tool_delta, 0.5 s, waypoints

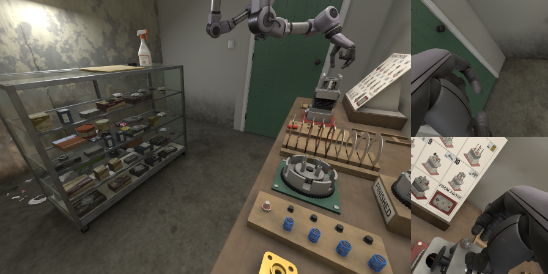R 649 69 902, 0 100 0, 82 0 -57, 25, tips 15 27 124, 22 66 125, 5 67 125, -11 40 66, -27 38 59. L 425 -54 1535, 0 100 0, -94 0 -33, 13, tips 15 -27 109, 23 -66 110, 5 -43 74, -11 -40 66, -27 -37 59. Base. Camera 1143, 0 46 89, 100 -1 0

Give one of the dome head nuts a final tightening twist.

R502517512500500487501t500500500i500500500m500500500r500500500l500500499 L500500500500500500501t500500499i500500500m500500500r500500500l500500500
